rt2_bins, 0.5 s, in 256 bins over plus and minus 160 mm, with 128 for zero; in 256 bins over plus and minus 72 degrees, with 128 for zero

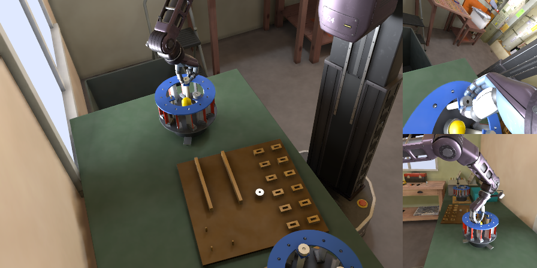R 461 -326 1034, 14 0 -99, -99 1 -14, 18, tips 13 24 105, 20 55 105, 5 55 106, -8 34 53, -17 33 48. Base. Camera 1038 526 1853, -40 -56 -73, -75 65 -9

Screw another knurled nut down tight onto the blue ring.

0 128 129 127 128 128 52 247 129 129 128 128 127 128 127 127 127 128 128 126 128 128 126 128 128 128
